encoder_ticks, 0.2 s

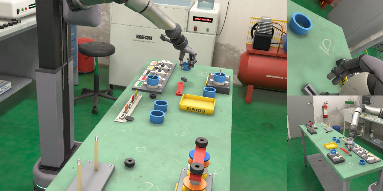R joints 112 39 40 93 -81 -18 12, 565 -112 68, 0 0 -100, 80 60 0, 23, tips 13 22 105, 20 57 106, 5 57 105, -8 34 56. Torso joints 817. Base. Camera 579 -1645 576, -12 91 -40, 99 16 6
3322,2487,2505,3108,1130,1840,2189,23,13,22,105,20,57,106,5,57,105,-8,34,56,817,0,0,2048

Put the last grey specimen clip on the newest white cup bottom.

3316,2444,2448,3101,1050,1899,2317,23,13,22,105,20,57,106,5,57,106,-8,34,55,817,0,0,2048
